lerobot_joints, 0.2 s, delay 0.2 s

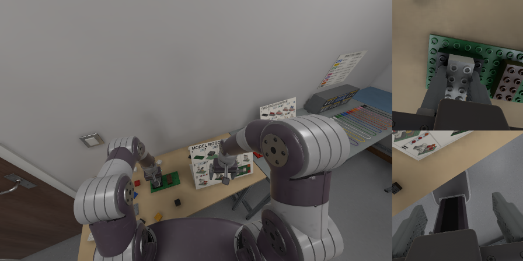R joints -13 3 18 127 0 32 13, 325 -129 267, 0 0 -100, 0 -100 0, 94. L joints 10 30 60 73 -1 17 9, 412 250 43, 2 1 -100, 30 -95 0, 31. Torso joints 835. Base. Camera 23 -1 865, 72 -1 -69, -1 -100 0
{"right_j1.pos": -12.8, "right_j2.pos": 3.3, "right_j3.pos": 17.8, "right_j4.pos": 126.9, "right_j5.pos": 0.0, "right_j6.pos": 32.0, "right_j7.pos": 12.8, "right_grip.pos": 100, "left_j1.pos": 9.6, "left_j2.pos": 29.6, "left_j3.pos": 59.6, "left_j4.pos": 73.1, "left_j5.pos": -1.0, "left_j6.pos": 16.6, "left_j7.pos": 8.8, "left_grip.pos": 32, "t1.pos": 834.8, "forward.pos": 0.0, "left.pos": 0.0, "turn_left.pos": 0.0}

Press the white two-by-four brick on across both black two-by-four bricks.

{"right_j1.pos": -12.8, "right_j2.pos": 3.3, "right_j3.pos": 17.8, "right_j4.pos": 126.8, "right_j5.pos": 0.0, "right_j6.pos": 32.2, "right_j7.pos": 12.8, "right_grip.pos": 100, "left_j1.pos": 9.2, "left_j2.pos": 29.8, "left_j3.pos": 59.8, "left_j4.pos": 72.9, "left_j5.pos": -2.8, "left_j6.pos": 16.4, "left_j7.pos": 11.0, "left_grip.pos": 53, "t1.pos": 834.8, "forward.pos": 0.2, "left.pos": 0.2, "turn_left.pos": 0.0}
